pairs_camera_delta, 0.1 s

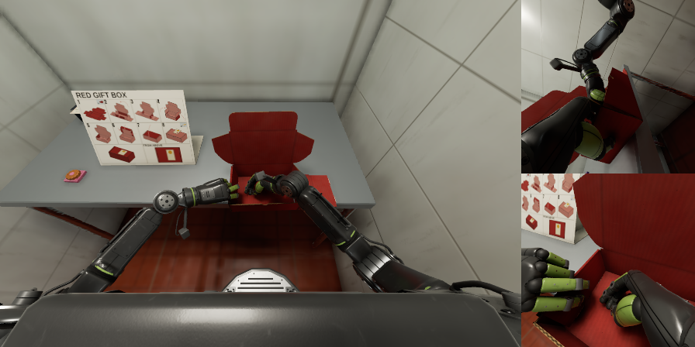R -43 76 670, -56 64 53, -19 -72 67, 0, tips 0 52 117, 24 56 126, 6 52 125, -10 41 63, -22 40 57. L -105 74 649, 37 0 93, -90 24 36, 11, tips 11 -34 123, 24 -59 124, 0 -61 125, -10 -43 56, -22 -42 51. Base. Head 0 54. Camera 1407, 0 -59 -81

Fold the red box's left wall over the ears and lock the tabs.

R: position x=-1 y=+1 z=-1 rotation rx=-0.1 ry=+0.0 rz=+0.0 grip=+4 thumb thumb_x=+11 thumb_y=-15 thumb_z=+7 index index_x=+0 index_y=+0 index_z=+0 middle middle_x=+0 middle_y=+4 middle_z=+1 ring ring_x=+0 ring_y=+0 ring_z=+2 little little_x=+0 little_y=+0 little_z=+2 | L: position x=+1 y=-1 z=-1 rotation rx=+0.2 ry=+0.3 rz=-0.4 grip=-11 thumb thumb_x=+9 thumb_y=-27 thumb_z=-11 index index_x=-1 index_y=+8 index_z=-3 middle middle_x=+5 middle_y=+19 middle_z=-11 ring ring_x=+0 ring_y=+0 ring_z=+0 little little_x=+1 little_y=+1 little_z=+0 | base forward=+0 left=+0 turn_left=+0.0
